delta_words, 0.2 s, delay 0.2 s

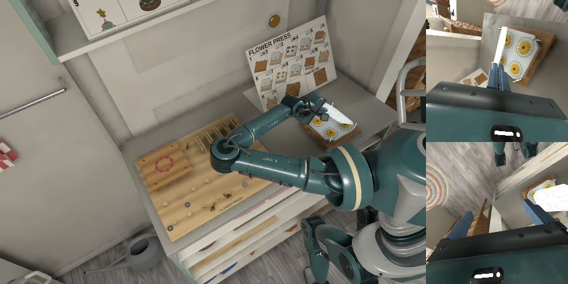R 643 658 696, 0 100 0, -99 0 -16, 110. L 319 829 751, 68 61 39, -53 79 -31, 1. Base. Camera 980, -10 79 61, 99 12 0

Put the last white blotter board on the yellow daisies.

R right 0 L right 19 down 24 away 11 tipaway 0 open 19 B500500500
